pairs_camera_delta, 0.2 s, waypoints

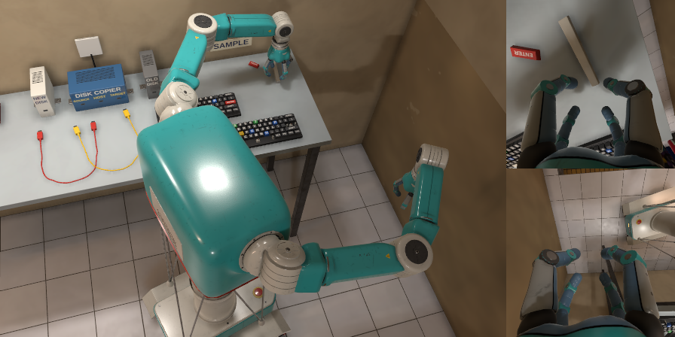R 471 90 1480, -4 55 83, -84 -47 27, 44, tips 0 -29 123, 29 0 124, 0 29 123, -29 0 123. L 90 -367 1830, -4 56 83, 88 -37 29, 53, tips 0 33 124, 33 0 123, 0 -33 124, -34 0 123. Base. Camera 2194, 5 -55 -83

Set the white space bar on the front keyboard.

R: position x=+0 y=+0 z=+0 grip=+1 thumb thumb_x=+0 thumb_y=+0 thumb_z=+0 index index_x=+0 index_y=+0 index_z=+0 middle middle_x=+0 middle_y=+0 middle_z=+0 ring ring_x=+0 ring_y=+0 ring_z=+0 | L: position x=+0 y=-26 z=+21 rotation rx=+1.0 ry=-8.8 rz=-13.3 thumb thumb_x=+0 thumb_y=+0 thumb_z=+0 index index_x=+0 index_y=+0 index_z=+0 middle middle_x=+0 middle_y=+0 middle_z=+0 ring ring_x=+0 ring_y=+0 ring_z=+0 | base forward=+0 left=+0 turn_left=+0.0
